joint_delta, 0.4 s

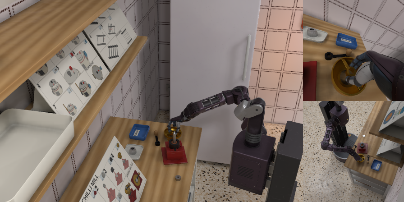R joints 107 67 -121 107 62 -41 74, 537 -265 49, 7 28 -96, 97 -23 1, 26, tips 13 20 105, 20 58 105, 5 58 105, -8 35 47, -18 35 43. Torso joints 599. Base. Camera -122 1212 1281, 40 -74 -53, -89 -46 -3

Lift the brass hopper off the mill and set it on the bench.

R500500500498502501498545t500478500i500522500m500523500r500499507l501498506 B500500500
